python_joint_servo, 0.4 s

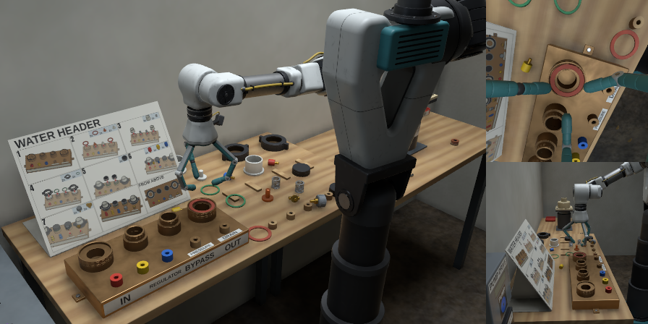R joints 61 3 -88 104 61 -97 -77, 400 178 120, 0 0 -100, -100 7 0, 50, tips 0 -31 167, 28 16 168, -28 16 168. Torso joints 502. Base. Camera -590 666 787, 75 -46 -47, -52 -85 1
arm.servo_j([1.063, 0.046, -1.541, 1.810, 1.072, -1.687, -1.344])
arm.gripper.move(0.050)
arm.move_thumb(0.000, -0.031, 0.167)
arm.move_index(0.028, 0.016, 0.168)
arm.move_middle(-0.028, 0.016, 0.168)
torso.move(0.502)
base.move(0.000, 0.000, 0.000)

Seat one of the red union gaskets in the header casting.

arm.servo_j([1.065, 0.046, -1.539, 1.809, 1.077, -1.690, -1.345])
arm.gripper.move(0.045)
arm.move_thumb(0.000, -0.028, 0.168)
arm.move_index(0.025, 0.014, 0.168)
arm.move_middle(-0.025, 0.015, 0.168)
